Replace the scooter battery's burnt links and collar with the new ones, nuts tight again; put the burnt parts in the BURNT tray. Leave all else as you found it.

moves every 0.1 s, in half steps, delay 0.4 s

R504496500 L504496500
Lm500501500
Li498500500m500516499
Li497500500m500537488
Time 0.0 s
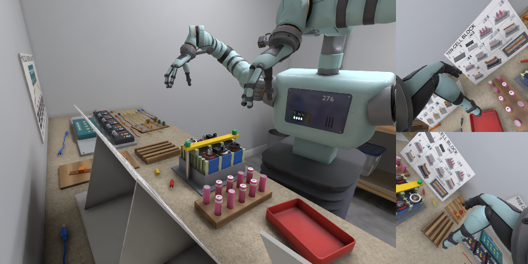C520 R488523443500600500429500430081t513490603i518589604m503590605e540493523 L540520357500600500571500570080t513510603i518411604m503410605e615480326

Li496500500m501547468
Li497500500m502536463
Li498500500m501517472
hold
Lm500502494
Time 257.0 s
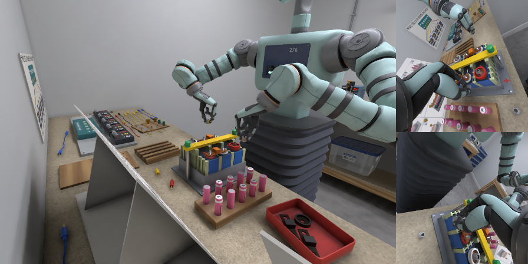C520 R516556435500600501594500465002t513529604i513549605m505538552e496527511 L543556391501600500593499463001t513470604i513449605m506463553e627536354

R510526490498480500500 L488528506498478502500
R506512498498490500500 L498514504500490500500
R502502502 L500504502500496500500
hold
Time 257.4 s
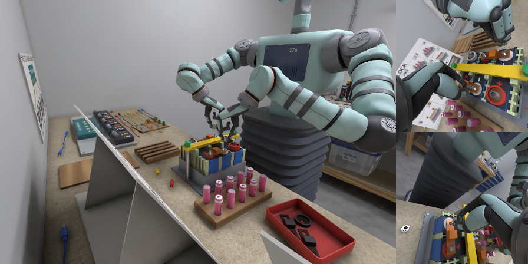C520 R522558426500600500600500503002t513529604i513549605m505538552e497524493 L529558395501600500600499502001t513470604i513449605m506463553e612540361

hold
hold
R502498502
R504500502500500502500 L504500502
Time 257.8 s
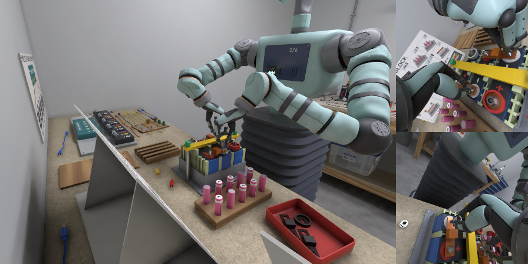C520 R523562424500600500599500514002t513529604i513549605m505538552e499526489 L527562395500600500599500513001t513470604i513449605m506463553e611543364

R504502502 L504504502
R502504502 L502506500
R502506502 L500506500
R502506502 L502504502
R500504500 L502502502
R500502500 L502502502
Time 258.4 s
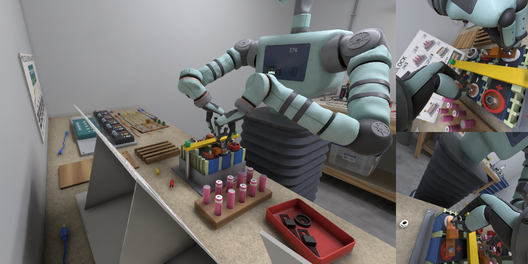C520 R523563424500600500599500513002t513529604i513549605m505538552e499526489 L527563395500600500599500513001t513470604i513449605m506463553e612543364

R502500502 L502502502
R502500502500508500500 L500500502500508500500
R502500502500548500500 L502500502500548500500
R502498502500590500500e508542568 L502500500500590500500
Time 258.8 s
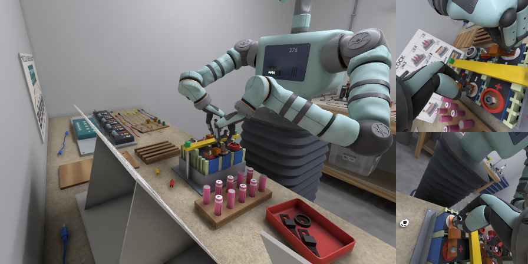C520 R523564424500600500599500513002t513529604i513549605m505538552e500527490 L527564395500600500599500513001t513470604i513450605m506463553e612544364

R500498502500608500500 L500500500500608500500e499458466
R500500502500612500500 L500500500500612500500
R500500502498612500500e525538571 L500498500502612500500e456468492
R500500500498612500500 L500500500502612500500
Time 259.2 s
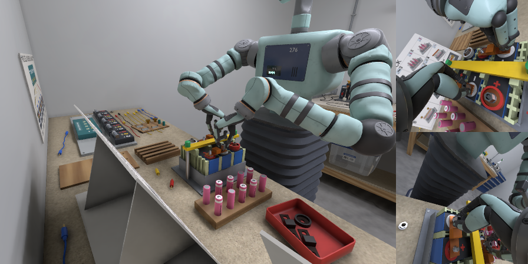C520 R523565424500600500600500497002t513529604i513549605m505538552e500529493 L527565395500600500600500497001t513470604i513450605m506463553e614542362

R500500502500612500500e532538541 L500500500502612500500
R502500502500612500500 L500498500500612500500
R502500500498612502500e548548494 L500498502500614500500
R500498502498606502500 L500498502500606498500
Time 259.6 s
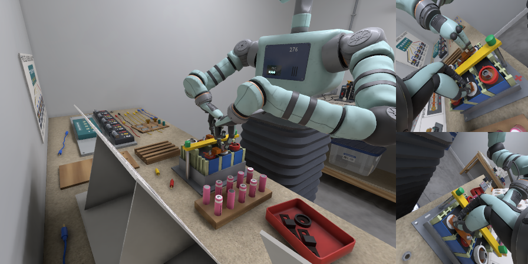C520 R523565424500600501565501424002t512529604i513549605m505538552e504538510 L527565395500600499565499424001t514470604i513450605m506463553e609533357

R502498502498570500500 L502498500500568500500
R502498500500530502500 L502498500498530500500
R502498500500510502500
hold
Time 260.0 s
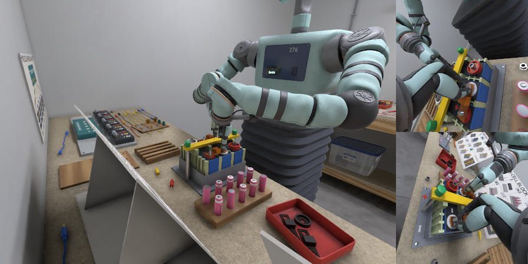C520 R523565424500600501486501401002t511529604i513549605m505538552e512547514 L527565395499600500485500401001t514470604i513450605m506463553e592525361

L502498500500500500500
hold
Rt503512496i502489496 Lt500490496i502511496
R502496502500498500500t501504499i501496499 L502498502t500497499i501504499
